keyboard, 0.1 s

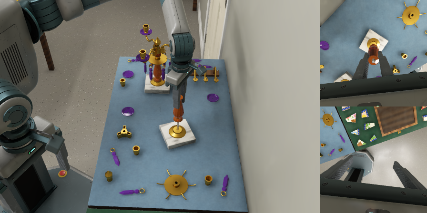R -258 641 384, 0 100 0, -50 0 -87, 128. L 74 871 890, 1 100 -1, -53 0 -85, 28. Base. Camera 1821, 0 71 71, 100 0 0

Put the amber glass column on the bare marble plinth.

L> f15 x8
